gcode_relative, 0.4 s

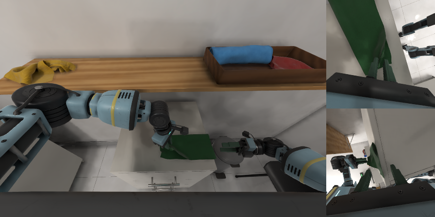R 408 -312 763, 9 97 -24, 0 -24 -97, 55. L 399 -24 822, -11 -18 -98, -85 53 0, 16. Base. Head 0 49. Camera 186 0 1323, 66 0 -75, 0 -100 0

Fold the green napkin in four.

T2 G91 G1 X-2.9 Y2.0 Z11.0 A0.0 B0.0 C0.0 S43.0
